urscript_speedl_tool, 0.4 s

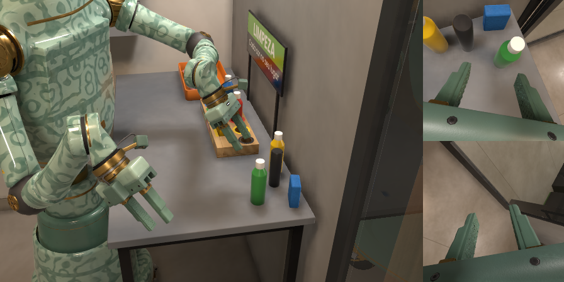R -105 549 608, 60 77 -23, 71 -64 -28, 41. L 81 593 974, 53 82 -23, -40 -1 -92, 58. Base. Camera 763, 0 52 85, 100 0 0

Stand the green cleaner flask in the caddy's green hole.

speedl(in_tool([0.000, 0.000, 0.000, 0.00, 0.00, 0.00]), a=5) # right
rq_move(160) # right
speedl(in_tool([0.033, 0.068, 0.069, 0.00, -0.01, 0.02]), a=5) # left
rq_move(120) # left
set_base([0.000, 0.000, 0.000])
